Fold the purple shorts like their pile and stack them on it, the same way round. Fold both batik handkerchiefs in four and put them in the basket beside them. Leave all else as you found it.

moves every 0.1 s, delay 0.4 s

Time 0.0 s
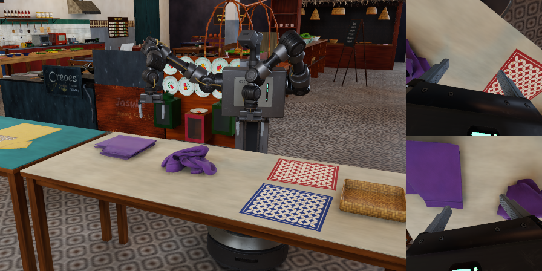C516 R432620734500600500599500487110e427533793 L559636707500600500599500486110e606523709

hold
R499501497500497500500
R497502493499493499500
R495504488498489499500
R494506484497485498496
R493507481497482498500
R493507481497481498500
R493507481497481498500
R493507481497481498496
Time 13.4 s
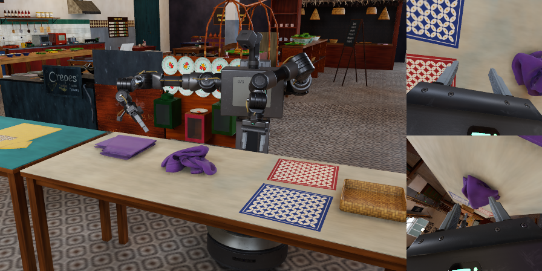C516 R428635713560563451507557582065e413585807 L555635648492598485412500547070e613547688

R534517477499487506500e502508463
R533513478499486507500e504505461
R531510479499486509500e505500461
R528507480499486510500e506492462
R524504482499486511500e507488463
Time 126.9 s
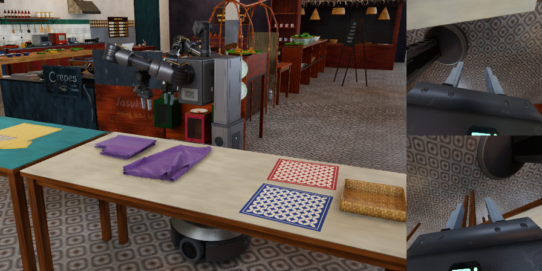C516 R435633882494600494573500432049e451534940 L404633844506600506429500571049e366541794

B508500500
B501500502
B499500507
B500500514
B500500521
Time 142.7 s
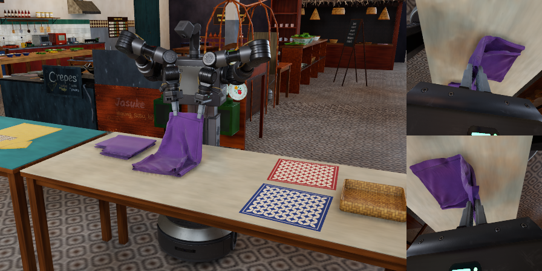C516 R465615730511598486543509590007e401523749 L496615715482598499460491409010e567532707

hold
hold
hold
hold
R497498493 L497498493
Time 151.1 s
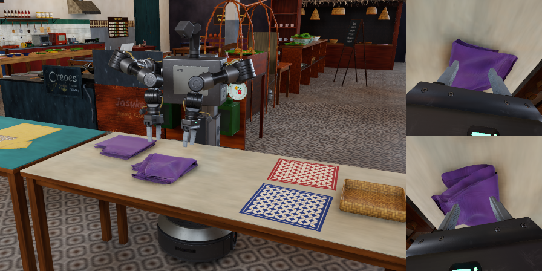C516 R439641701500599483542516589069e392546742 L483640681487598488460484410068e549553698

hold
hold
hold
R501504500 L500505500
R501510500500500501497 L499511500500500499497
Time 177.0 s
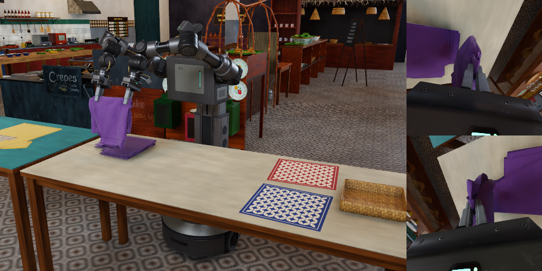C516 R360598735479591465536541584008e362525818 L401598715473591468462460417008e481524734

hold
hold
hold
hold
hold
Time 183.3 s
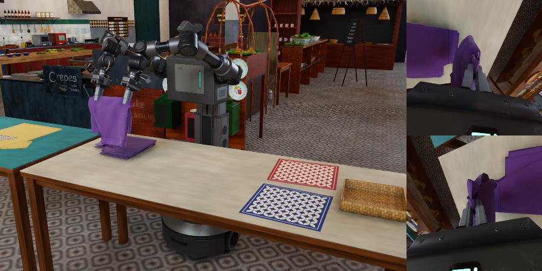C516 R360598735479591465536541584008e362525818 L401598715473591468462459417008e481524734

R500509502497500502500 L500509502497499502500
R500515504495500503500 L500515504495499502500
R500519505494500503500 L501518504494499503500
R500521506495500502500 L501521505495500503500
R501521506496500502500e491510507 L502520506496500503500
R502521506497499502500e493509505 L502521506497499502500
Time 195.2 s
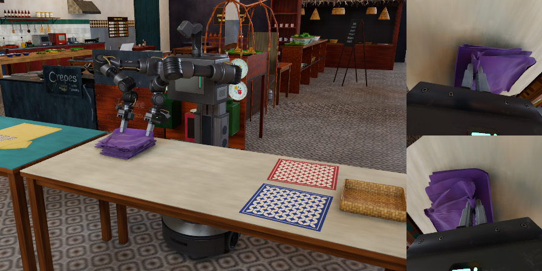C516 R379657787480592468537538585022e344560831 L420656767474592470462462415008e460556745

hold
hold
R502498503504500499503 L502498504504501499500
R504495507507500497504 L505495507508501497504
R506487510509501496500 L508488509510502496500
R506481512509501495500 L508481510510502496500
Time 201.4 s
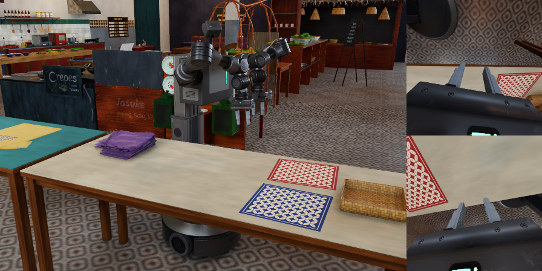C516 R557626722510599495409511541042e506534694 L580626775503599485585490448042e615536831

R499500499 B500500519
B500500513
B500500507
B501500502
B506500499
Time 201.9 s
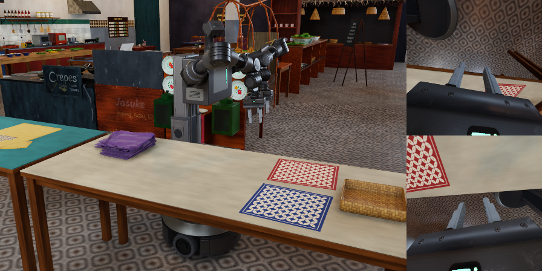C516 R571626730510599497405511530042e522534695 L588626785505599486590490459042e616536844

R500500500 B513500499
B519500500
B525500500
B531500500
B537500501
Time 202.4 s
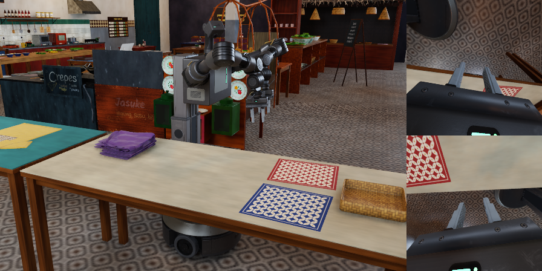C516 R573625731511599497405511528042e526534694 L590625786505599486591489460042e618536844

B542500501
B547500500
B552500500
B556500500
B561500500
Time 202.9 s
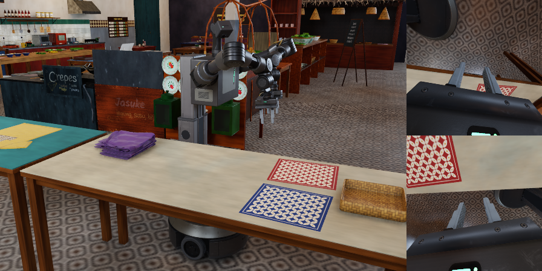C516 R588625724511599497405511528042e542534687 L605625779505599486591490460042e634536836

B564500500
B566500500
B569500500
B571500500
R500500500 B573500500
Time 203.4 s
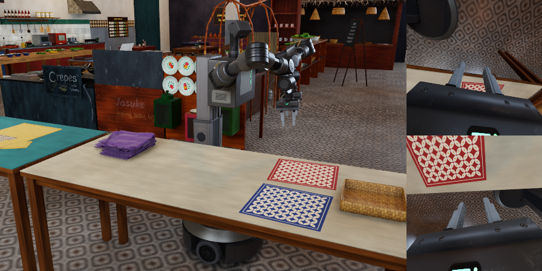C516 R616625711510599497405511528042e570534673 L632625766505599486591490460042e662536823

B574500500
B574500500
B573500500
B571500500
B570500500
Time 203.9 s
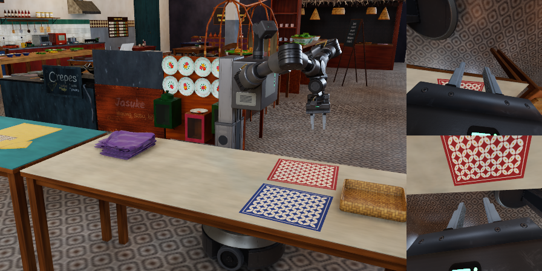C516 R650626695510599497405511528042e605534657 L667626750505599486591490460042e697536806

B569500500
B566500500
B564500500
B560500500
B556500500
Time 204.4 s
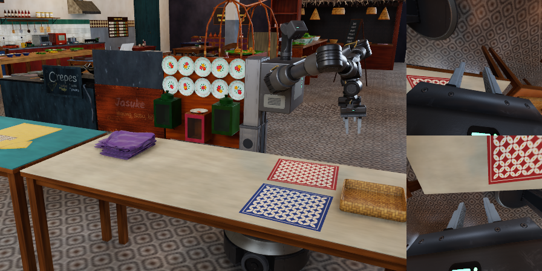C516 R686626678510599497405511528042e640534640 L702626733505599486591490460042e733536790

B551500500
B546500500
B542500500
B537500500
B531500500
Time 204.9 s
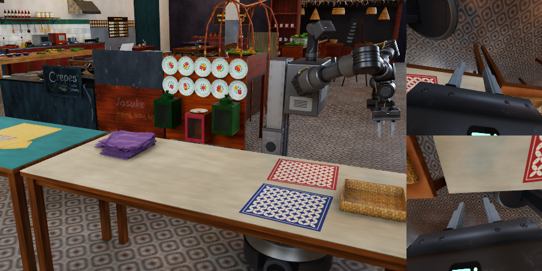C516 R716626663510599497405511528042e669534626 L732626719505599486591490460042e762536776

B525500500
B518500500
B513500500
hold
L499499500 B502500498
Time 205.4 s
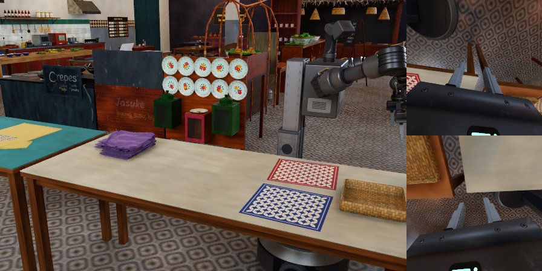C516 R735626655510599497405511528042e686534618 L751626710505599486591490460042e779536768

B500500493
B500500486
B499500478
B500500471
R499500499 L499500499 B500500466
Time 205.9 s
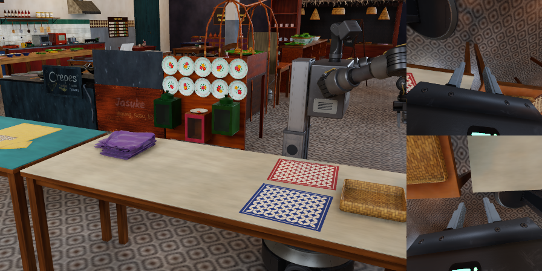C516 R738626653510599497405511528042e689534617 L755626708505599486591490460042e782536765

B500500460
B500500454
R499500500 B500500447
B500500443
B500500438
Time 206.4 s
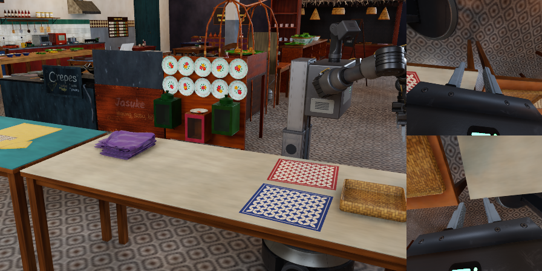C516 R727626646510599496408511538042e672534615 L749626699503599485587490451042e781536752

R499499500 L499500500 B500500434
B500500429
B500500426
R499500500 L499500500500501500500 B500500423
B500500420
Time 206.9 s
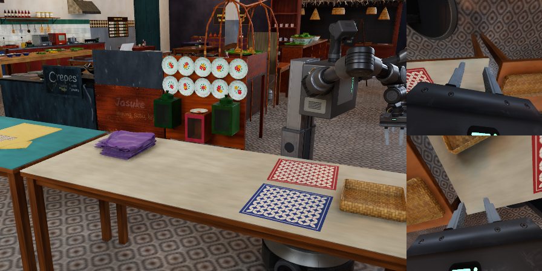C516 R700626635509599494418511556042e639534616 L733626682500599485574490434042e776536726

B500500418
B500500417
B500500416
B500500416
B500500416
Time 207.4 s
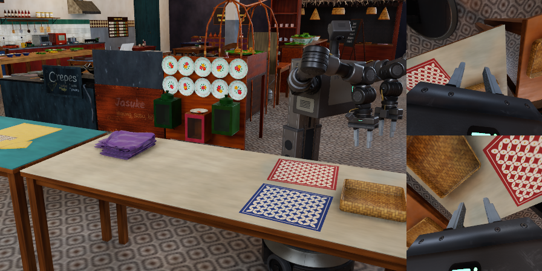C516 R662626629507599491438511578042e597534630 L707626665496599486551490415042e760536694

B500500416
B500500418
B500500420
B500500423
B500500425
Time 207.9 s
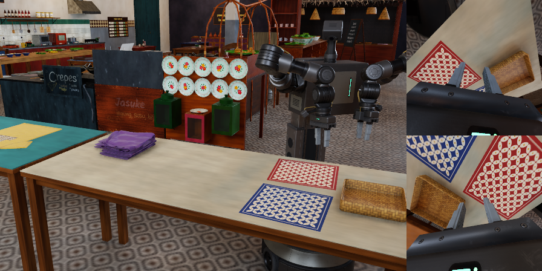C516 R620626636504599490465511593042e559534658 L674626656492599488522490403042e734536667

B500500430
B500500434
B500500438
B500500443
R501500500 B500500449
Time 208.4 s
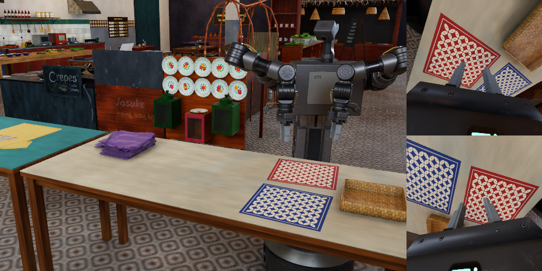C516 R585626654501599489494511599042e533534692 L643626658488599491493490401042e704536651

B500500454
B500500461
L501499499 B500500467
B500500473
R501499499 L501500499500499500500 B500500480
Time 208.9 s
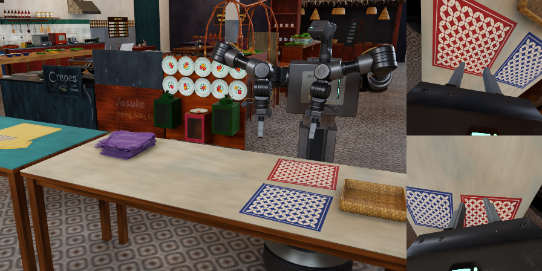C516 R564626674498599489516511598042e522534720 L621626665487599493471490405042e680536645

L501500500 B500500487
R501500499 B500500494
hold
hold
L501500500
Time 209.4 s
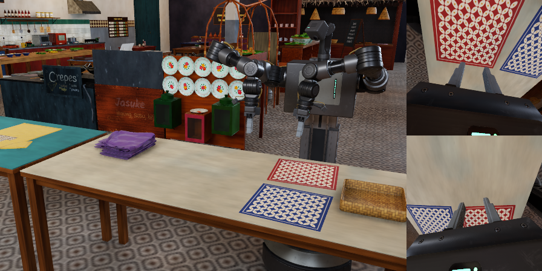C516 R555625685497599490526511596042e518534734 L611626670486599495462490408042e669536644

hold
hold
hold
B494500500
B481500500
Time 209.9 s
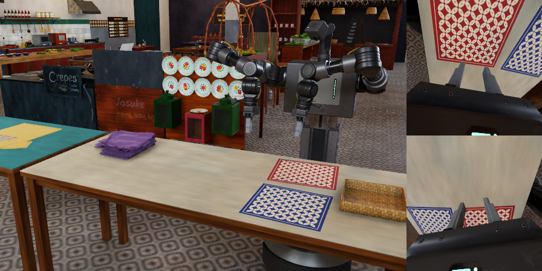C516 R555626685497599490527511596042e518534734 L610625670486599495461490408042e669536644

B470500500
B468500500
B478500499
hold
hold
hold
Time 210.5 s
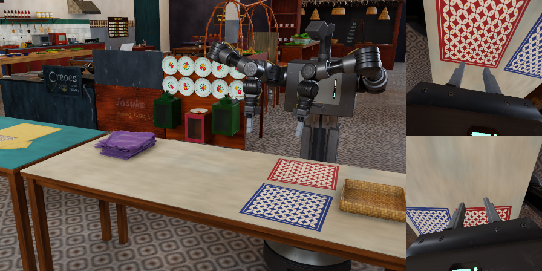C516 R559626693497599490526510596042e523534743 L614626678486599495461490408042e674536653

hold
hold
hold
hold
hold
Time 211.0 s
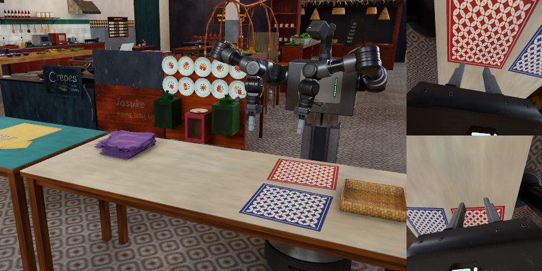C516 R559626696497599490527510596042e524534745 L615626680486599495461490408042e674536655

hold
hold
R508499502 L509499501
R515501502501501500497 L517501498500500499500
R523503501 L526503495
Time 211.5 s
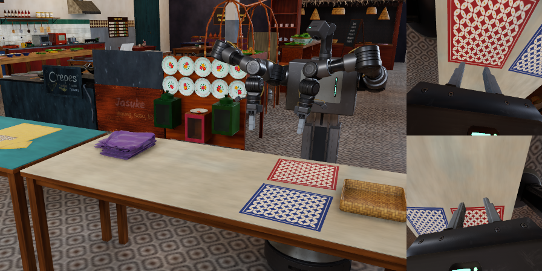C516 R560626697497599490527511596042e524534745 L615626681486599495461490408042e674536655

R528504502501501499500 L533505494501500498497
R531506503501501499500 L536507496501500498500
R531508504502502499500 L536508497501500498500
R530510505 L534510497501499497500
R529512505502502499497 L533512497501499497497e519504491
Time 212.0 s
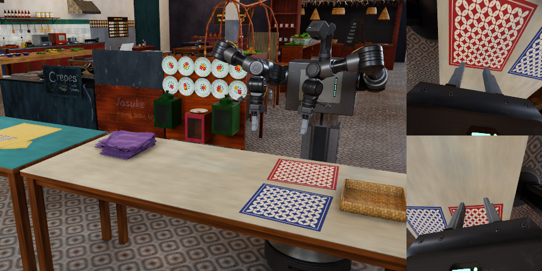C516 R567627698497600491528510596042e527534740 L623626680487599495461490408042e681536651

R528514504502502499500 L533514498501500497500
R528516505502502499500e520506474 L532516500501500497500
R527518506502502499500 L531519501501500497500
R526521507502502499496 L530521502501500497496
R523523508502502499500 L526523503501499497500
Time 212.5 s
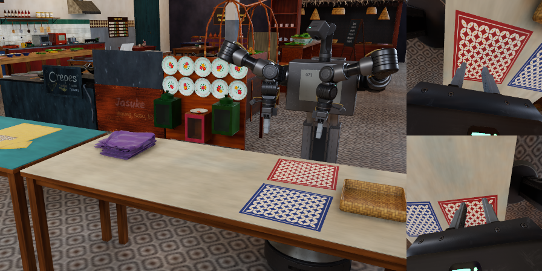C516 R582632700498600494531507595036e536536727 L641632679491600497462494408036e692539646

R521526510502502499500 L523526506501499497500
R518529510 L519529507501499497500
R515531510501501500500 L516530508
R512532509501501500500 L513532508501500498500
R509531507501501499500 L510531507
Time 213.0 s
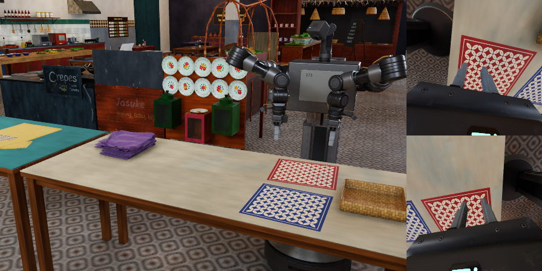C516 R595642703499600497534503594032e545543714 L656642680496600498462497408032e697548641

R506526506501501499500e505523492 L506526506500499499500e493523499
R503518504 L503518505
R501509503 L501509503
hold
L500500500
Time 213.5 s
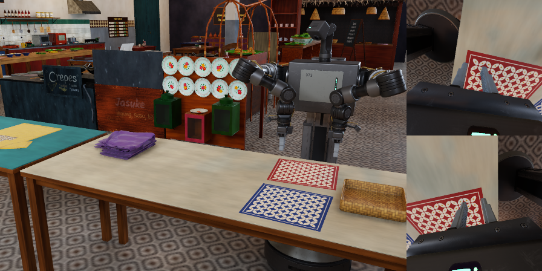C516 R602658708500600500536501593032e550558706 L663658684499600500462500407032e695563639

hold
hold
R500502500 L500502500
R500505500 L500505500
R500508499 L500508500
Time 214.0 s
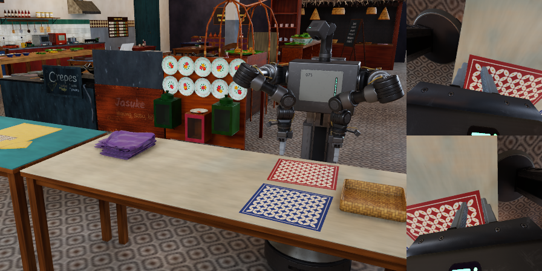C516 R603662709500600500537500593032e551560705 L664662685500600500463500407032e694565640

R500510499 L500510499
R499511500 L500511499
R499511500 L500511500
R500511500 L500511500
R500511500 L499510500501500499500
R500508499 L499508499
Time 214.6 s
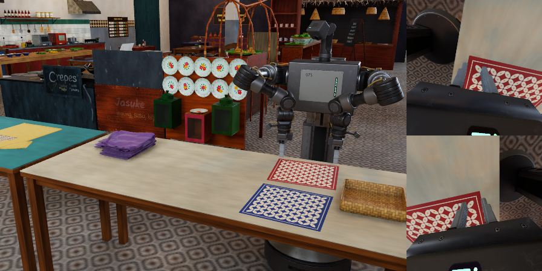C516 R603665709500600500537500593032e551564705 L664665684500600500463500407032e694569639

R500505499 L500506500500500500500
R500503500
R500502500500501500497
R500502500500501500496 L500502500500500500497
R500502500500500500500
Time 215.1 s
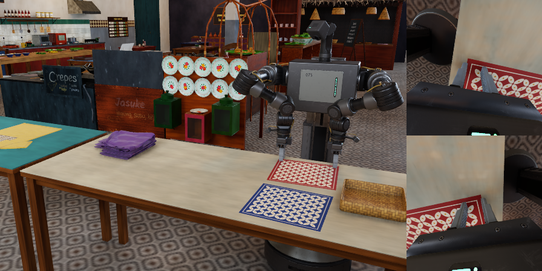C516 R602670708500600500537500593032e551569705 L663670684501600501463501407032e694574639

R500502500500500500503
hold
hold
R499502499500500500492 L500502499501500500495
L499502499501500500490
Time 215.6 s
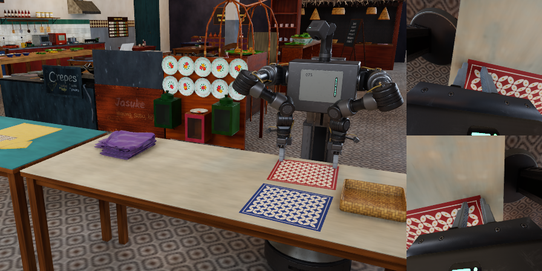C516 R602670708500600500537500593028e551569705 L663670684500600500463500407029e694574639

R499502498 L499502498
R499502498500500500493 L499502498500500500497
R499502497 L499502498
R498502498500500500497 L499502498500500500497
R498502497 L499502497
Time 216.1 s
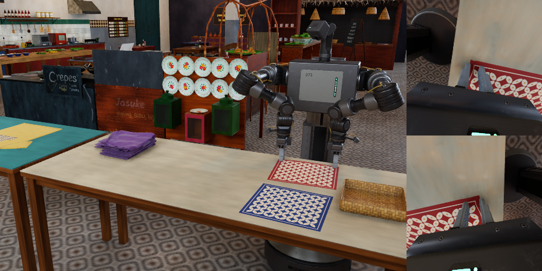C516 R602670708500600500537500593023e550569705 L663670684500600500463500407019e695574639

R498502497500500500497 L499502497500500500497
L499502497
R499502498500500500497 L499502497500500500497
R499502497 L499502497
R499502497500500500497 L499502498500500500497
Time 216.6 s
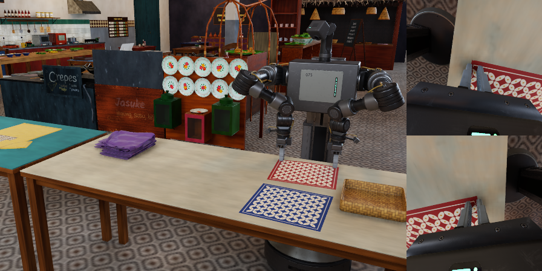C516 R602670707500600500537500593010e550569705 L663670683500600500463500407010e695574639

R498502497 L499502497
R498502498500500500507 L499502497500500499507
hold
R499502498 L499502498500500500500
L500502499500500500495
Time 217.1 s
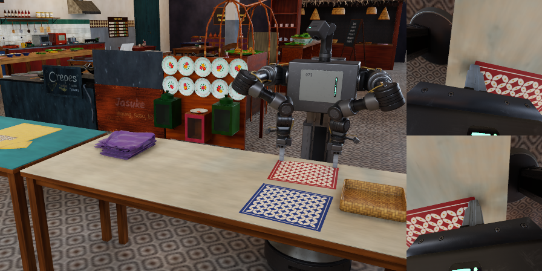C516 R602670706500600500537500593000e550569706 L663670682500600500463500407000e696574639

R499502499500500500495
L500502499
hold
hold
hold
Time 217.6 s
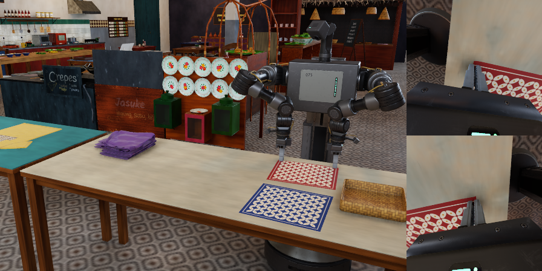C516 R601670706500600500537500593004e549568706 L662670682500600500463500407000e695573639

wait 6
R500500499 L500500499
R500498499 L500498499
R500495500 L500496500
R500493500 L500493500
R500492501 L500492501
R500492501 L500492500
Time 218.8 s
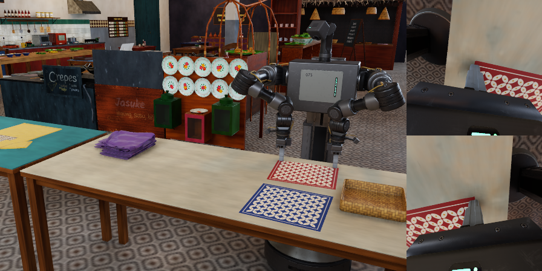C516 R601670706500600500537500593000e549568706 L662670682500600500463500407000e695573639

R500492500 L500492500
R500493499 L500492500
R500494500 L500494500
R500496500 L500496500
R500498500 L500498500
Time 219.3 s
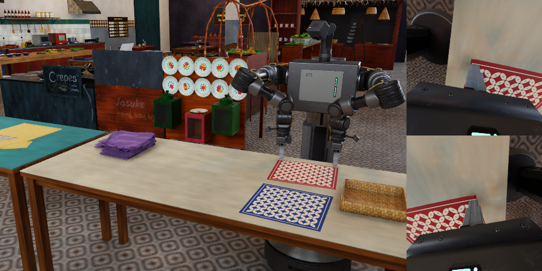C516 R601666706500600500537500593000e549565706 L662667681500600500463500407000e695570639

hold
hold
R500506500 L500506500
R500511501 L501511500
R500514501e504509497 L501514500e499510500
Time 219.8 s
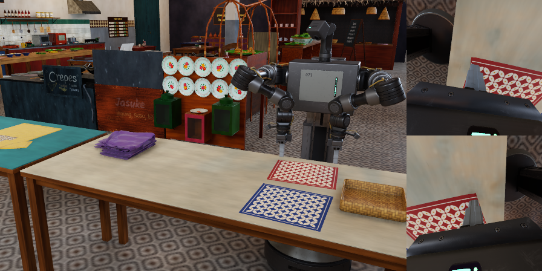C516 R601664706500600500537500593000e549563706 L662664682500600500463500407000e696568639

R500512500e504508497 L500512500
R500509500 L500509500
R500506500 L500506501
hold
R500502500500500500510 L500502500500500500510
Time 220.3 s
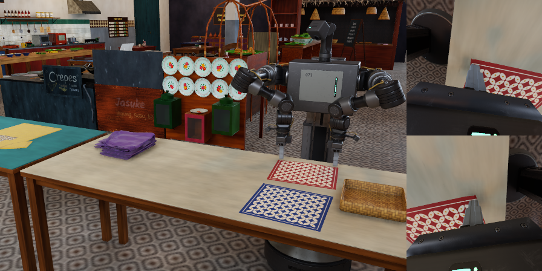C516 R601669706500600500537500593000e550567706 L662669681501600500463500407000e695572639

R500502501500500500507 L500502501500500500507
R501502502500500500509 L500502502500500500509
R501502503 L501502502
R501502503500500500509 L501502503500500500506
R501502503 L502502503
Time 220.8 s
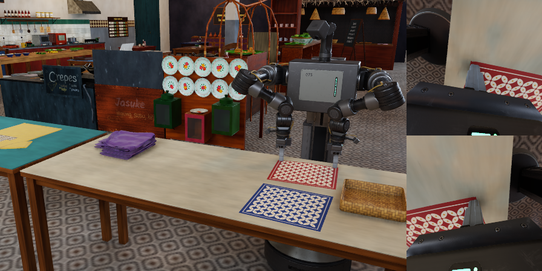C516 R601670706500600500537500593000e550568706 L662670682500600500463500407000e695573639

R501502503501500500504 L502502503501500500504
R501502504 L502502503
R501502504500500500505 L501502503500500500505
R501502504 L501502503
R501502503500500500504 L501502503500500499504
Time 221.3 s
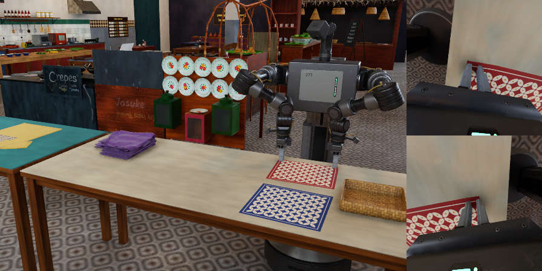C516 R602670706500600499537500593016e550568705 L663670683500600500463500407016e695573639

R501502503 L502502503
R501502503500500500505 L502502503500500500505
R501502504 L502502503
R501502503 L501502503
hold
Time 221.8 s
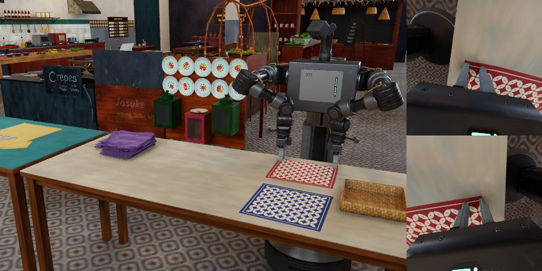C516 R602670708500600500537500593024e551568705 L663670684500600500463500407024e694573639

R500502502 L501502502
hold
R500502501
hold
hold
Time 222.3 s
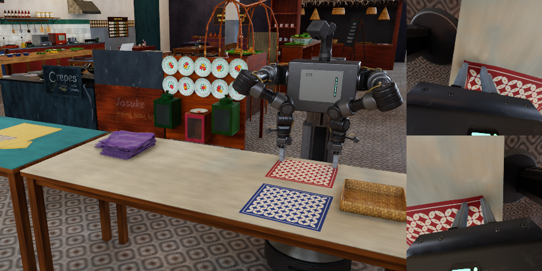C516 R603670709500600500537500593029e551569705 L663670685500600500463500407029e693574640

R500496500 L500496500
R499490498500500500511 L499490498500500500511
R497487492500501500500 L495487492500501500500
R494488486500502500517 L491488486500502500513
R492492481 L488492480
R491496479500502500522 L487496477500502500506
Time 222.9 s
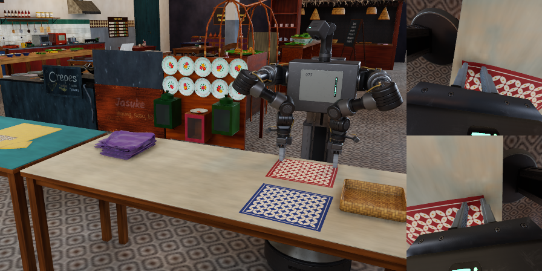C516 R602668708500600500537500593029e551567705 L663668684500600500463500407033e693572640

R491499479 L486499476500502500500
R491499479500502500520 L486500476500502500506
R491499479 L486500476500502500500
R491500478500502500500 L487500475e502496500
R491503479e501499499 L487503476500501500500e501497501
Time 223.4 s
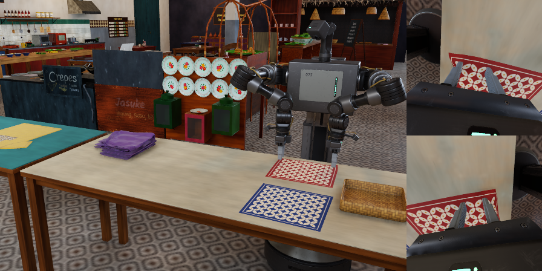C516 R599665699500600500540500592051e548563707 L658665675500600500460500408052e697568638

R491506480 L488506478
R493508484 L490507484
R496508490500500500503 L494508490500500500503
R498505495 L497505495
hold
